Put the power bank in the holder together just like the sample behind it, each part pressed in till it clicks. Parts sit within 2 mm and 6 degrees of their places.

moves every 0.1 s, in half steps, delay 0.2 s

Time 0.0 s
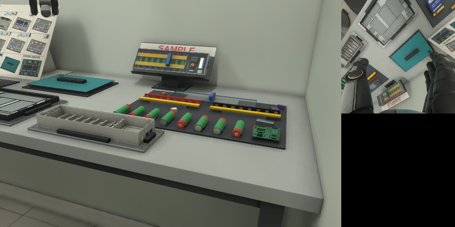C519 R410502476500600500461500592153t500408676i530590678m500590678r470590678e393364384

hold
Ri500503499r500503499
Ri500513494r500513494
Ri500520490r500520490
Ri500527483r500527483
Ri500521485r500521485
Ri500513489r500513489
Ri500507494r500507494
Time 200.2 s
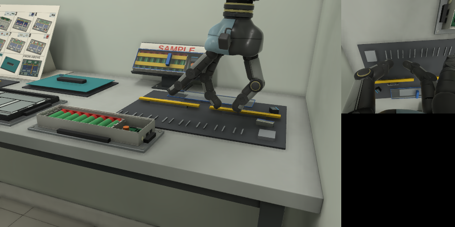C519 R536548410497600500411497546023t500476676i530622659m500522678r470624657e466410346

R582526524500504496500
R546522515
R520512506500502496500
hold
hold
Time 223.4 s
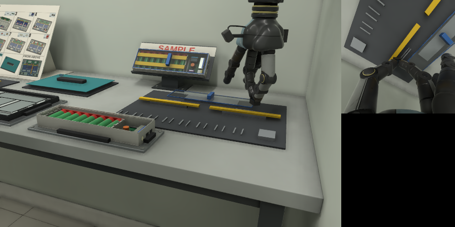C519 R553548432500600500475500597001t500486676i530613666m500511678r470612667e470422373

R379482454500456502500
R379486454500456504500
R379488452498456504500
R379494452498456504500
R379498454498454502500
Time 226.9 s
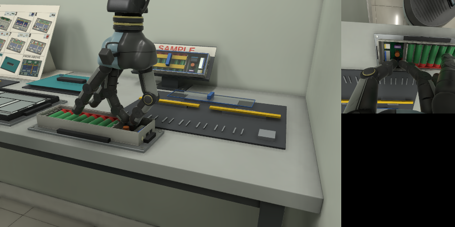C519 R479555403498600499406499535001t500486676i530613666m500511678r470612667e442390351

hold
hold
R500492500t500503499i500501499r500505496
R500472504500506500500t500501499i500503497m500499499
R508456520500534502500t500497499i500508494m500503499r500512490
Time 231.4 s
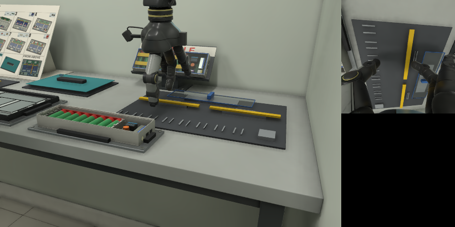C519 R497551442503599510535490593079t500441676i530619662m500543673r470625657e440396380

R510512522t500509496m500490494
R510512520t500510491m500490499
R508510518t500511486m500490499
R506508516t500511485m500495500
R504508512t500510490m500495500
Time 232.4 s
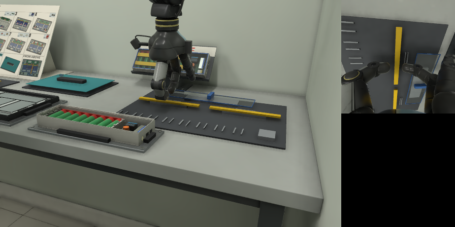C519 R500557451503599510535490593026t500470657i530619662m500519660r470625657e445402387

R500504500t500505500
Rt500505500
R500500500t500500499i500505496m500498499r500499501
Rt500500499i500503498r500496503
Rt500502500i500505495m500501500r500499500
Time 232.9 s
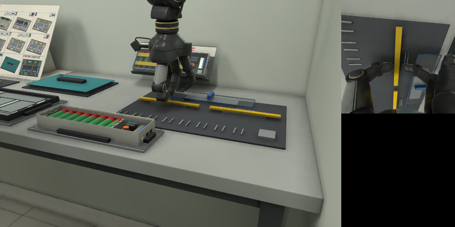C519 R500558451504599510535489593019t500476658i530619662m500519660r470625657e445403387

Rt500502500i500503497m500499500r500499500
Ri500498501r500497502
Rt500501500i500502499m500501501r500502499
R500500500t500501500r500502499
R500506500r500503498
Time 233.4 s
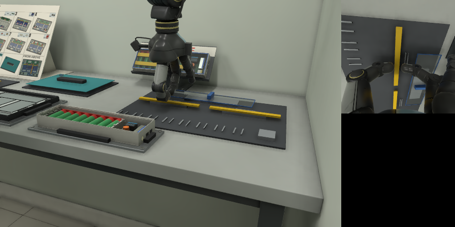C519 R500558451504599510535489593016t500478658i530622659m500517659r470621659e445403387

R498514498
R498520498
R500520498500502500500
R500514500
hold
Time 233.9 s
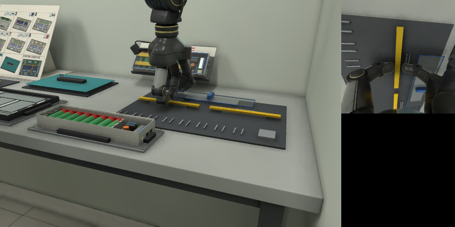C519 R500561451503599510535489593017t500479658i530625657m500518660r470625657e446404388

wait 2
Rt500503500m500497500
Rt500505500m500495500
Rt500505500m500495500
Rt500504500m500495500
Rt500499500m500499499
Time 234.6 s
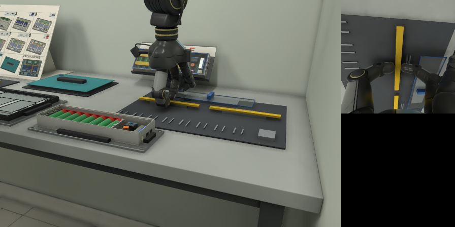C519 R500562451504599510536489593014t500480658i530625657m500517660r470625657e447405389

Rt500499499i500497503m500498498r500498501
Ri500496504r500497502
Rt500501499m500498499r500497502
Rm500499500r500496503
hold
hold
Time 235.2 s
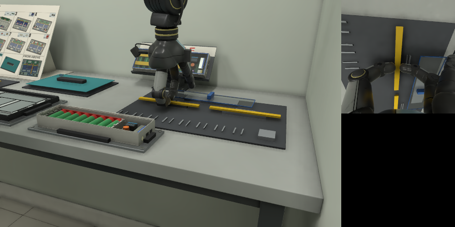C519 R500562451504599510536489593008t500482657i530621660m500513659r470621660e447405389

R500492500t500502500m500498500r500498502
R498484498t500502499i500498502r500497503
R486478488i500496503m500497499r500495504
R465476473i500496503m500496498r500493505
R437476451504500500500i500497502r500494504
R415472434506500500500r500495503
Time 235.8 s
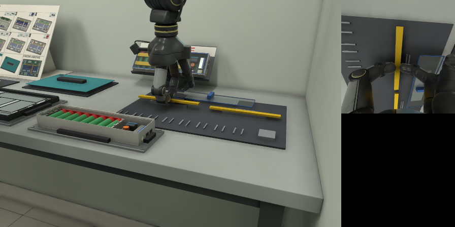C519 R499560450504599510536489593007t500483657i530619662m500513660r470616664e445403387

R400474422506500500500
R396476420506500500500t500502499i500504497r500498502
R394486420506500500500
R396490416504500500500
R396496420504500500500
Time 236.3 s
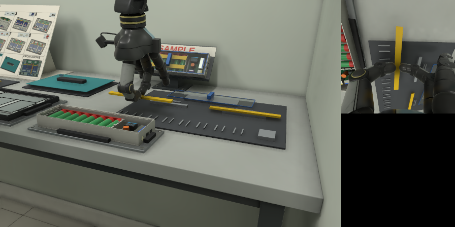C519 R479554434505599515535485592007t500482658i530611668m500513660r470609668e433389375

R403500426504500500500r500501499
R425510439504500502500
R451516461
R478514482i500502498r500499500
hold
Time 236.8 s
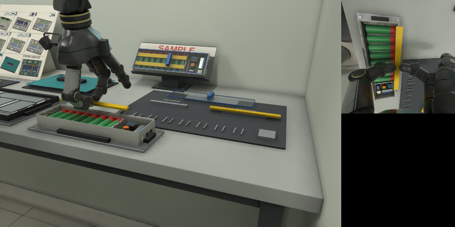C519 R455553415507598519535480591007t500482658i530613667m500513660r470609669e421380363

R500500500500500500500
hold
R500500500
hold
hold
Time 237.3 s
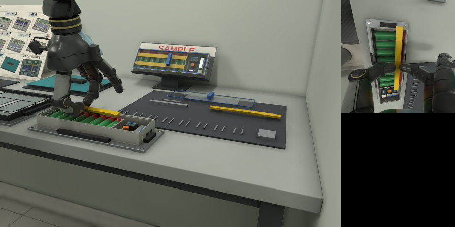C519 R452555413506598519535480591007t500482658i530609669m500513660r470608669e421381362

R504504498498500500500
R508508496496498498500
R508512496496498498500
R504514498
hold
hold
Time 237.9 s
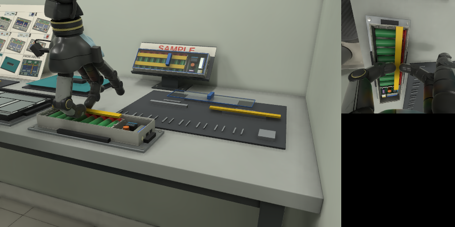C519 R453556412506598518534481592007t500482658i530609669m500513660r470608669e422381364

hold
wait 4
Rt500501500i500503498m500498499
Rt500500501i500501500m500499500
Rt500499500m500501500
hold
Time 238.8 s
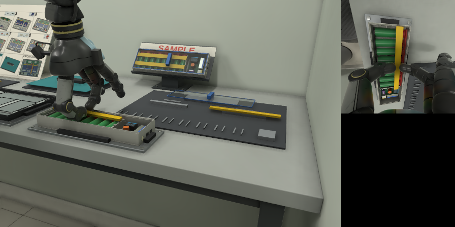C519 R453557412506598517534482592007t500482657i530609669m500513660r470608669e423382365

Rt500498500i500499501m500502500
Rt500497500i500500501m500503500r500502499
Rt500496500i500508494m500506500r500509494
Rt500498500i500511491r500512492
Rt500499500i500511492r500511491
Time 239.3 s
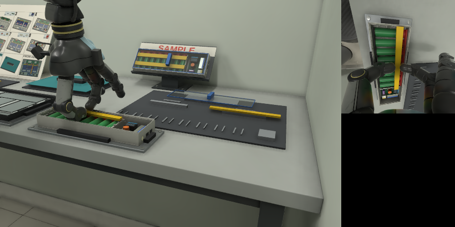C519 R453557412506598517534482592011t500481658i530610669m500515660r470609669e423382365

Ri500509493r500507494
R500496500i500505495
R500490500i500504496
R502488504496500502500
R506492512492502504500i500503497r500501499
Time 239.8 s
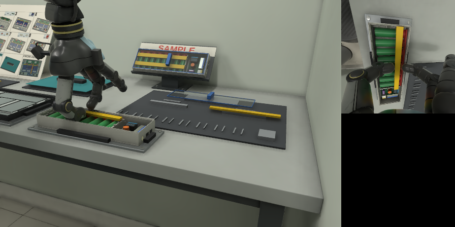C519 R453557412506598517534482592018t500479657i530620661m500520660r470622659e422382365

R510498522488502504500i500502498
R510502524486502504500r500501499
R508504518490500504500r500501499
R504510508i500501500
R500516498
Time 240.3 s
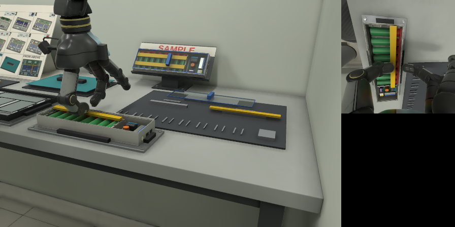C519 R454556416504599510536489593018t500478658i530624657m500520660r470624657e420382371

R498518496
R498518498
R498522498t500498503
R498522498t500496505
hold
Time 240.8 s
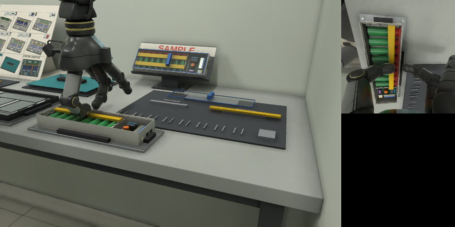C519 R455558416502600508536492593016t500481654i530625657m500520660r470624657e422384374

Rt500494508
R500516502t500492509
Rt500491510
R500514502t500493508m500499500
R502504506t500495505i500499501m500498499r500499501
R506490508502502498500t500497504i500496503m500497499r500496504
R520478510502518498500t500498503i500494505m500497499r500494505
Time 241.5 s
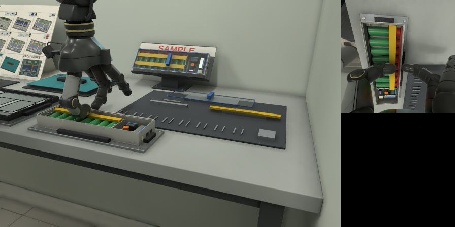C519 R455558415502600507536492593014t500482653i530625657m500520660r470624657e422384374

R540470509500538500500t500499502i500502498m500500501r500501499
R568474513498566502500
R592484516498588502500e499514546
R604490518496600502500m500501500
R606490518496602502500
